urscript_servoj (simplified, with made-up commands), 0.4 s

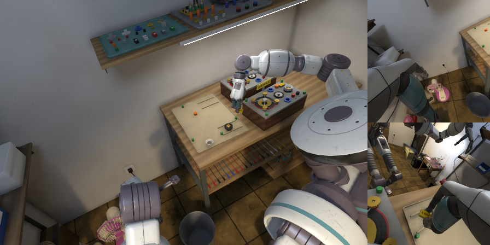R joints 131 63 -87 102 128 -82 -68, 657 -267 126, 0 0 -100, -30 96 0, 5, tips 22 41 152, 24 77 154, 9 56 78. L joints 38 82 41 129 88 -99 34, 513 456 292, 0 0 -100, -100 0 0, 119, tips 21 14 152, 30 -130 154, 6 -130 154. Torso joints 269. Base. Camera 130 503 944, 59 -42 -69, -69 -71 -16
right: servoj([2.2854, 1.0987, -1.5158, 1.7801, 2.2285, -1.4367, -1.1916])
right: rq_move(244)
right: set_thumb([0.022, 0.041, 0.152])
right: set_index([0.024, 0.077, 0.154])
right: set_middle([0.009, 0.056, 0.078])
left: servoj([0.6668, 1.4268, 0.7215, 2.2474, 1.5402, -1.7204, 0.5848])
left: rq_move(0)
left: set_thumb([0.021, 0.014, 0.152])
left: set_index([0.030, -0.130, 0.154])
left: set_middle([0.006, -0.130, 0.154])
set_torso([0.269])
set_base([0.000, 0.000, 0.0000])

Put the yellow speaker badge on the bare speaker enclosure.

right: servoj([2.3486, 1.1724, -1.4806, 1.7258, 2.2074, -1.4322, -1.0030])
right: rq_move(255)
right: set_thumb([0.023, 0.045, 0.151])
right: set_index([0.025, 0.073, 0.153])
left: servoj([0.6627, 1.4217, 0.7182, 2.2499, 1.5342, -1.7190, 0.5838])
set_torso([0.272])
set_base([0.000, 0.000, -0.0004])
